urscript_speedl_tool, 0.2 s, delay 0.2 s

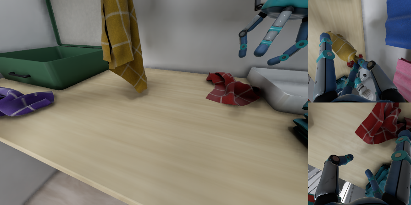R 245 54 278, -17 98 1, 73 14 -67, 44, tips 0 -29 123, 96 0 109, 0 29 123, -95 0 110. L -76 -226 340, 21 82 53, -36 -44 82, 0, tips 0 3 124, 85 0 118, 0 -7 127, -83 0 119. Base. Head 2 34. Camera 1015, 0 56 83, 100 0 0

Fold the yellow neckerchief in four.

speedl(in_tool([0.000, 0.001, 0.002, 0.00, 0.00, 0.00]), a=5) # right
rq_move(165) # right
set_thumb([0.000, 0.000, 0.000]) # right
set_index([0.000, 0.000, 0.000]) # right
set_middle([0.000, 0.000, 0.000]) # right
set_ring([0.000, 0.000, 0.000]) # right
speedl(in_tool([0.000, 0.000, 0.000, 0.00, 0.00, 0.00]), a=5) # left
rq_move(255) # left
set_thumb([0.000, 0.000, 0.000]) # left
set_index([0.000, 0.000, 0.000]) # left
set_middle([0.000, 0.000, 0.000]) # left
set_ring([0.000, 0.000, 0.000]) # left
set_base([0.000, 0.000, 0.00])
set_head([0.04, -0.65])
